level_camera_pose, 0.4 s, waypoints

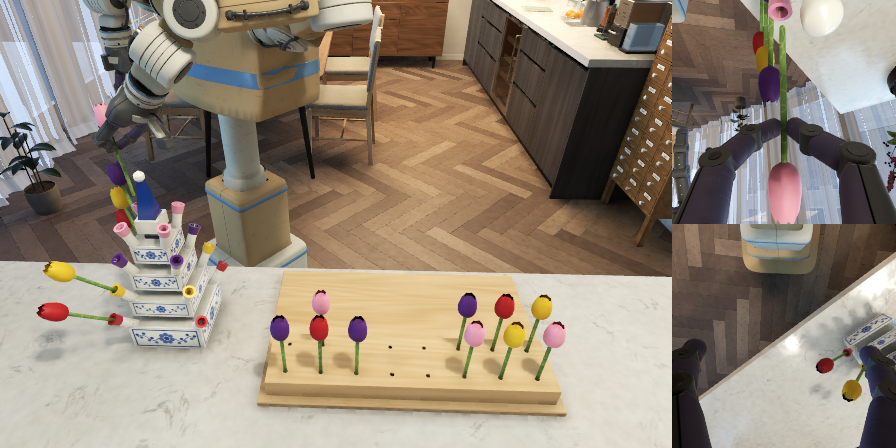R -440 373 962, 0 100 0, 73 0 -69, 126, tips 0 -74 146, 0 74 147. L -382 337 723, -61 72 33, -54 -7 -84, 1, tips 0 9 146, 0 -9 147. Base. Camera 714, 0 57 82, 100 0 0
R390593491500600500573500431126t500500500i500500500 L405584431439572533446493416001t500500500i500500500 B500500500

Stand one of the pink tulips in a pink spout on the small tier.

L405590430439572534446493416000t500494497i500511495
